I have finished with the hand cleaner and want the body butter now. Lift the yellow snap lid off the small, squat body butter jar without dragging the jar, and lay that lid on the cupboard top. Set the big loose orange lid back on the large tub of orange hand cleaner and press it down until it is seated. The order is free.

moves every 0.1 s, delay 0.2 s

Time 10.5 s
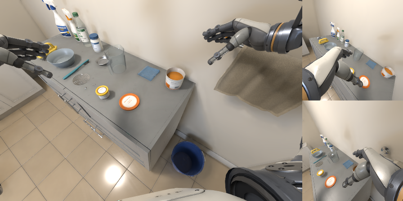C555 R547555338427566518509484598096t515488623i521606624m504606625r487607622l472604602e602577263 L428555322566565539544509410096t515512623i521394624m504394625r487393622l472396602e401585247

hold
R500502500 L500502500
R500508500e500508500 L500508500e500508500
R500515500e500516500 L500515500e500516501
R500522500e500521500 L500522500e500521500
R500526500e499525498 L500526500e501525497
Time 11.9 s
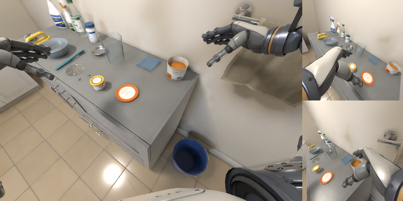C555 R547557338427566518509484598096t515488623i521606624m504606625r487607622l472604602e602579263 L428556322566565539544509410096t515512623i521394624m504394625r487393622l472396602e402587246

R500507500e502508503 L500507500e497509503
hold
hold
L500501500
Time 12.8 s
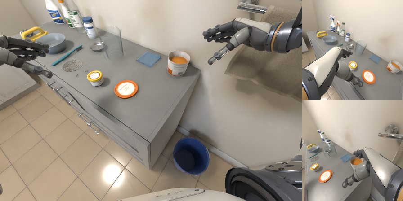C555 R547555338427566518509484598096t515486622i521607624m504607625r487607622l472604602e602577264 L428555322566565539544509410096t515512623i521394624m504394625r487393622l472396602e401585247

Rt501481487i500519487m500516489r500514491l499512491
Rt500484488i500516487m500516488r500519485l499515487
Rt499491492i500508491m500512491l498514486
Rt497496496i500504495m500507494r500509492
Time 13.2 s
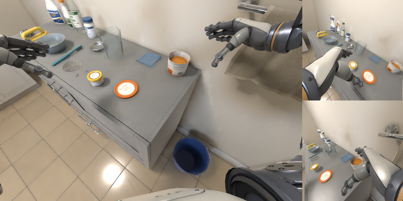C555 R547555338427566518509484598096t515467610i521626612m504624614r487622612l471615594e602577264 L428555322566565539544509410096t515512623i521394624m504394625r487393622l472396602e401585247

Rt498499498
Rt501502501i500496503m500497502r500498502l500501499
R493503502500499499500t502504504i500494505m500495504r500495504l501498502
R483506505500497497500i500494505m500495505r500496504
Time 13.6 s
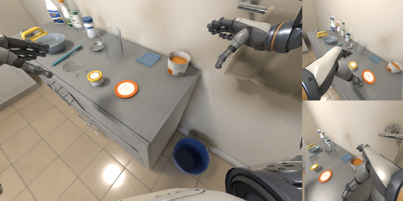C555 R547555338427566518509484598096t514464607i521629608m504630609r487630605l470621588e602577264 L428555322566565539544509410096t515512623i521394624m504394625r487393622l472396602e401585247

R471509508499495494500t501503504i500496504m500495504r500496504
R461513511499493492500t500503503r500497503e497484524
R457515512499493492500i500498501m500499500e485494534
R456515513499493492500t500509505i500493503m500496502e475504539
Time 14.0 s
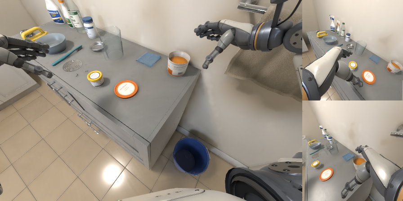C555 R535559341432572511501485599096t515469612i521623614m504623614r487624610l472617592e602571270 L428555322566565539544509411096t515512623i521394624m504394625r487393622l472396602e401585247

R455515513499492492500t500501501i500500499m500500501
R454515513499492491500t500497498i500502499
R453516513499492491500t500497498
R454516512499493492500
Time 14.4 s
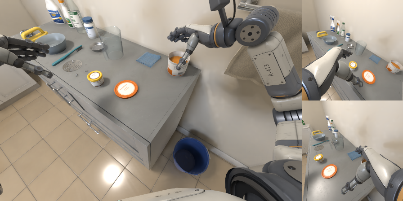C555 R516567347441581502487488598096t515472614i521621614m504622615r487623611l472617592e590573287 L428555322565565539544509411096t515512623i521394624m504394625r487393622l472396602e401585247

R456516512500493492500
R457517511500492491500
R457521510499492491500e460501519
R459525508499493492500
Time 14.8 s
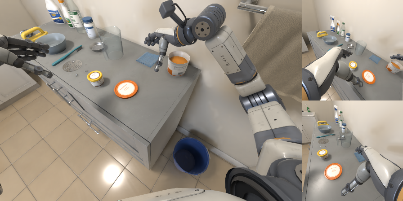C555 R496575352453588494474493596096t515471613i521622614m504623615r487623611l472618592e573572299 L428555322565565539544509411096t515512623i521394624m504394625r487393622l472396602e401585247

R463530505499493492500
R468535502499493492500
R476533500499495494500
R485527498
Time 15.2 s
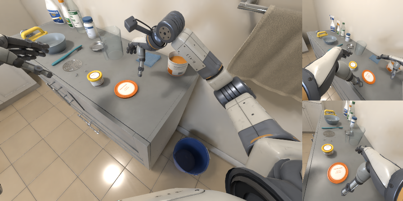C555 R481588354466593487462499593096t515472613i521622614m504623615r487623611l472618592e558573304 L428554322566565539544509410096t515512623i521394624m504394625r487393622l472396602e401585247

R494517498500499500500
R499507499
R500501500
hold
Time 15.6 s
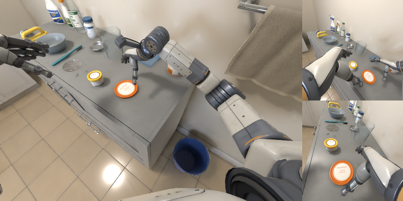C555 R477596353469594486460500592096t515471613i521622614m504623615r487623611l472618592e555575304 L428554322566565539544509410096t515512623i521394624m504394625r487393622l472396602e401585247

Rt500501501i500498501m500498501r500498501l500501500
R497505498502500497500t500503502
R492514496504501494500t500501500r500499501
R486525492506501490500
R482534490507500487500e479510497
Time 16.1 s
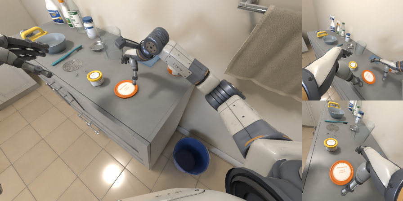C555 R476597353471595488460500592096t515473615i521621614m504621616r488622612l471618592e554576304 L428554322566565539544509410096t515512623i521394624m504394625r487393622l472396602e401585247

R485536491506500488500
R491533495504501492500t501500500
R496526498
R498515499501500499500
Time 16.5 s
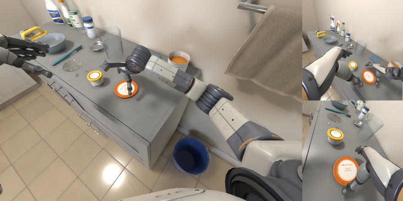C555 R470614350489599497461498592096t514473614i521620614m504621616r488622612l471618591e547580302 L428554322566565539544509410096t515512623i521394624m504394625r487393622l472396602e401585247

R499507500
R500502500
hold
hold
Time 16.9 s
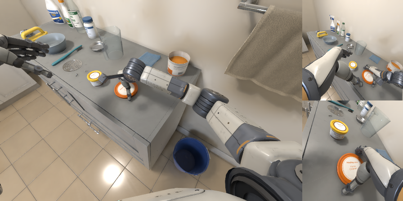C555 R470618350490599498461498592096t515474614i521620614m504621616r488622612l471618591e546581301 L428554322566565539544509410096t515512623i521394624m504394625r487393622l472396602e401585247

Rt500501501i500499501m500497502r500497502l500500501
Rt500510507i500489508m500488508r500488508l500491508
Rt500512508m500488508r500488508l501490509
Ri500492505m500493504r500495503l500493506
Rt500507503i500496502r500496502l500496503
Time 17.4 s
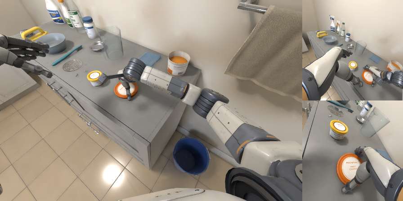C555 R469617350490599499461497592096t515480620i521613621m504617621r488613619l472611598e546581301 L428554322566565539544509410096t515512623i521394624m504394625r487393622l472396602e401585247

Rt500509503i500497501m500496500r500494502l500495504
Ri500496501
Rt500511504i500496501m500495501
Rt500511504i500496502r500501500
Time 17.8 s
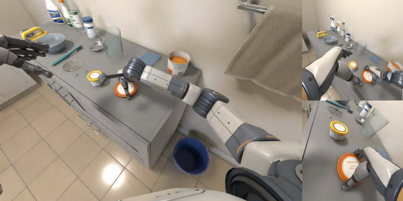C555 R470617350490599499461497592096t515482621i521610622m504614621r488608621l472604602e546581302 L428554322566565539544509410096t515512623i521394624m504394625r487393622l472396602e401585247

hold
Ri500495502r500499500
Rt500509503i499495501m500498501
R502501500t500507503i499496501
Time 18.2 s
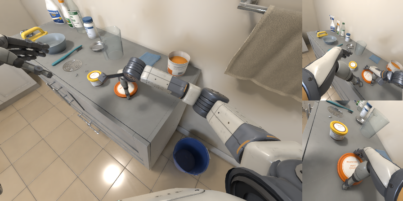C555 R470617350490599498461497592096t515483621i521611622m504613622r487609620l472603603e546581302 L428554322566565539544509410096t515512623i521394624m504394625r487393622l472396602e401585247

R505496502i499495502r501500500
R512482505t499509503m500497501
R520466507t499508503i500496502m500499501
R523459509500504500500t499506502i500496501m500499500e512485506
R524459509500511500500i500496501
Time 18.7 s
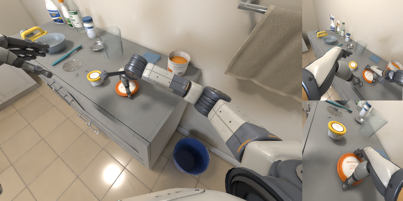C555 R473611351490599498461498592096t515484622i521611622m504612622r488610620l472603603e550577303 L428554322566565539544509410096t515512623i521394624m504394625r487393622l472396602e401585247

R527460510500515500500t500505502m500499500
R530462512500516500500t500507502i499495502m500498500r500498501
R533466513499516500500t500508503i499494503
R536470514499516500500r500498501
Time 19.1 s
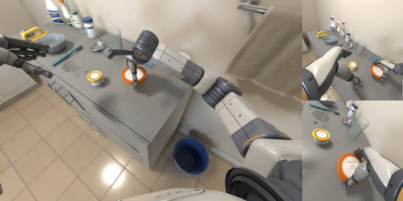C555 R485594355489599500477497597096t515484621i521611621m504613622r488610620l472603603e554570306 L428555322566565539544509410096t515512623i521394624m504394625r487393622l472396602e401585247

R538477515500516499500t500506502i500495501
R541481517500516499500i500496501m500499501e518482501
R543486518500516500500r500497501
R545491518500516500500t500508503i499495502m500499501
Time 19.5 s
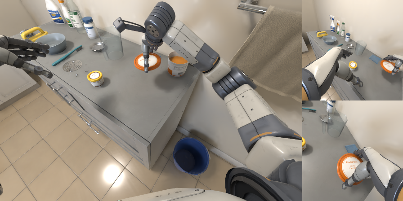C555 R503580362490599502504498600096t515484621i521610622m504612622r488609621l472603603e561563307 L428555322566565539544509410096t515512623i521394624m504394625r487393622l472396602e401585247

R545496518499516499500m500498500e520488496
R545498519500516500500e519488496
R544498519500516500500t500507502i500496501m500499500r501499500
R545499519500516500500
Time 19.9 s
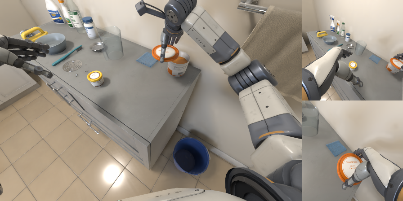C555 R521578369490599504526499597096t515484621i521610622m504612622r487608621l472603603e570558305 L428555322566565539544509410096t515512623i521394624m504394625r487393622l472396602e401585247

R539499516500512499500r501498501
R529500512500506499500t500508502i500494502
R517500507t500508503
R506500502r500497501
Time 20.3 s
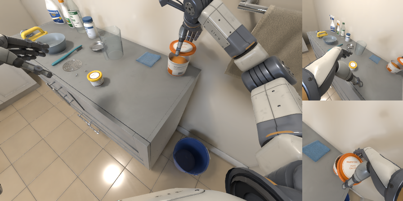C555 R541577377492599506545499589096t515484621i521610622m504612622r488609621l472603603e574555304 L428554322566565539544509410096t515512623i521394624m504394625r487393622l472396602e401585247

R501499500i499494502m500498500
hold
hold
R495505502503500499500
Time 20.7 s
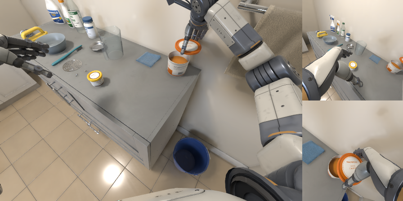C555 R542577378492599506545499589096t515483621i521610622m504611622r487608621l472603603e575555303 L428554322566565539544509410096t515512623i521394624m504394625r487393622l472396602e401585247

R489512505507500497500
R485522508510500494500
R484530508512501493500
R488528505509500495500
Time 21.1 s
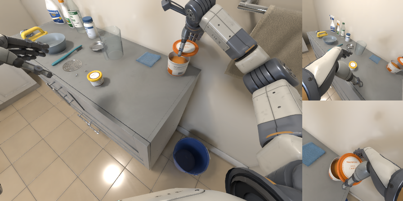C555 R539582380497599515545488589096t515483621i521610622m504611622r487608621l472603603e574559303 L428554322566565539544509410096t515512623i521394624m504394625r487393622l472396602e401585247

R494519502e500504499
R499512501
R501509501
R501507502
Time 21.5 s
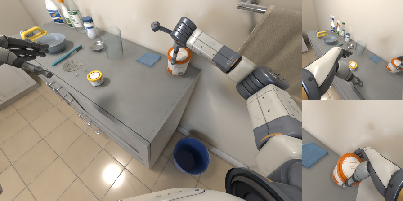C555 R535592382502597523544479587096t515484621i521610622m504611622r487608621l472603603e573562303 L428555322566565539544509410096t515512623i521394624m504394625r487393622l472396602e401585247

R502502503
R502500504
R502500504499500501500
R501503503495500503500
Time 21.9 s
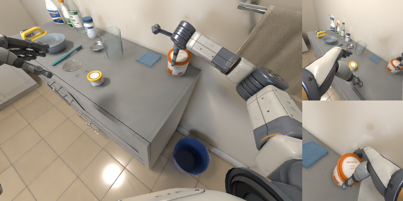C555 R536593383501597522544479587096t515483621i521610622m504611622r487608621l472603603e573563303 L428555322566565539544509410096t515512623i521394624m504394625r487393622l472396602e401585247

R501505503491500504500t499509503m500499501r502498500
R501506503490500505500
R501506503491500505500
R500506501494500503500r501499500
